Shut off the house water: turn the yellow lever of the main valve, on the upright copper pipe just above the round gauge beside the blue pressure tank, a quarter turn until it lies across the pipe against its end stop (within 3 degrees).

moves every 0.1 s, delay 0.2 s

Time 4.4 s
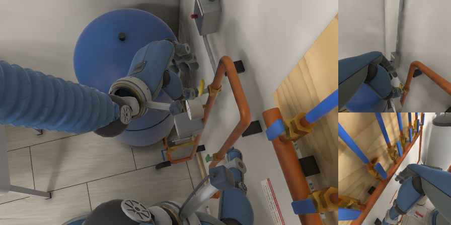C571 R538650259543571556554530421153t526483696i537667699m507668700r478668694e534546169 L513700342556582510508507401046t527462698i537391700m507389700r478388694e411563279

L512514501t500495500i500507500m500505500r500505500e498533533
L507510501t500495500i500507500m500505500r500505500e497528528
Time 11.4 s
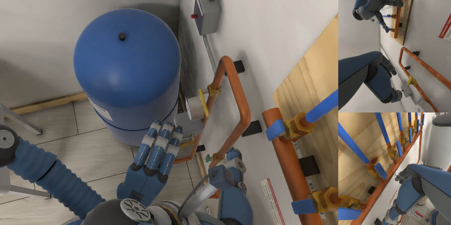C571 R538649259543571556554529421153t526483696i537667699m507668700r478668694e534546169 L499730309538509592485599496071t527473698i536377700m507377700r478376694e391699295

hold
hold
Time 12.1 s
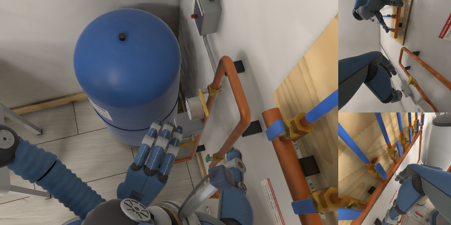C571 R538649259543571556554529421153t526483696i537667699m507668700r478668694e534546169 L499730309538509592485599496071t527473698i536377700m507377700r478376694e391699295

done
